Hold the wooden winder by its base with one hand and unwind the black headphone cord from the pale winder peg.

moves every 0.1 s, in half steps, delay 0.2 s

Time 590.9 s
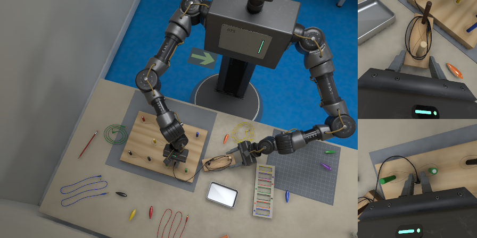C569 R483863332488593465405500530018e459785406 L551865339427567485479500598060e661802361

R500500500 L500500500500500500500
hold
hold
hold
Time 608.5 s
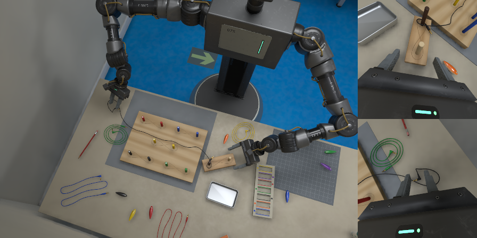C569 R405853413463581454422500562035e413769500 L557857340428567485479500598088e667796361

R511418514 L539418508
R508432511 L537418511
R506452507 L533428510
R503474504 L526446507
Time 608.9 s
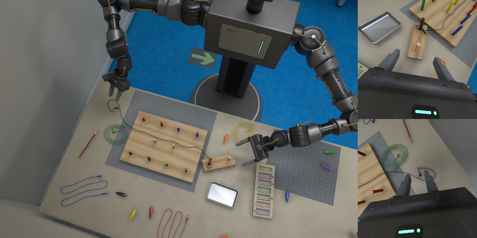C569 R408838416463580454421500562035e414767506 L563843341428567484479500598088e676786362

R500490502 L517462503
L510478500
R500500500 L504492501
hold
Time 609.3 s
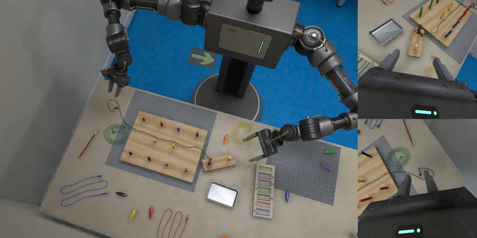C569 R408834417463581454422500562035e414766506 L568832343428567484479500598088e680781364

hold
hold
hold
hold
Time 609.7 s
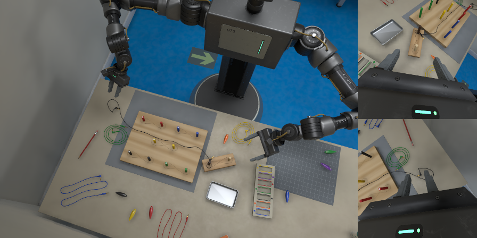C569 R408834417463581454422500562035e414766506 L569832343428567485479500598088e680781364

hold
hold
hold
hold
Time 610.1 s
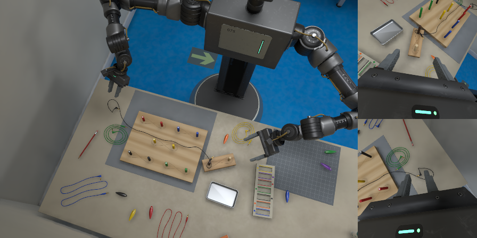C569 R408834417463581454422500562035e414766506 L569832343428567485479500598088e680781364

hold
hold
hold
hold
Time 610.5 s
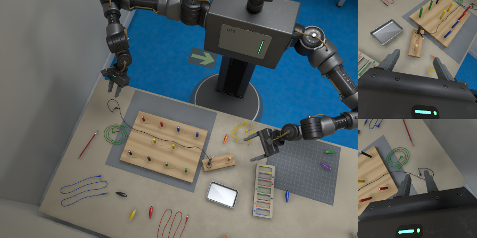C569 R408834417463581454422500562035e414766506 L569832343428567485479500598088e680781364

done
